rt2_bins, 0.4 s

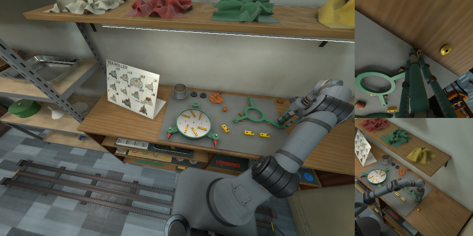R 554 -411 27, 0 0 -100, -20 -98 0, 31. Base. Camera 12 182 676, 58 11 -81, 18 -98 0

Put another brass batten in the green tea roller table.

0 128 128 128 128 128 128 236 128 128 128
